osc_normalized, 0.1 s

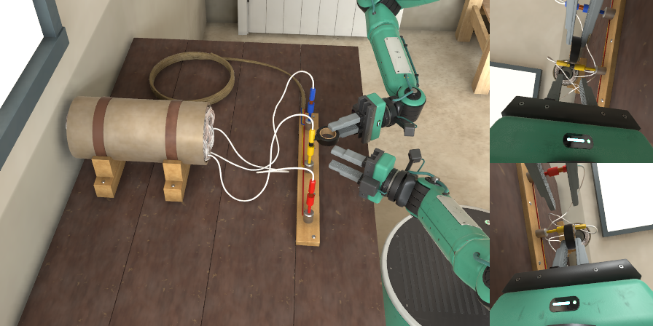R 507 63 103, 87 50 -1, 1 0 100, 16. L 504 151 101, 87 -49 1, 2 1 -100, 34. Base. Camera 627 1022 968, 6 -70 -72, -100 -8 -1

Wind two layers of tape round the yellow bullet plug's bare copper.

[-0.015, 0.044, 0.000, 0.000, 0.000, 0.000, 1.00, -0.016, -0.037, 0.000, 0.000, 0.000, 0.000, 0.38, 0.000, 0.000, 0.000]
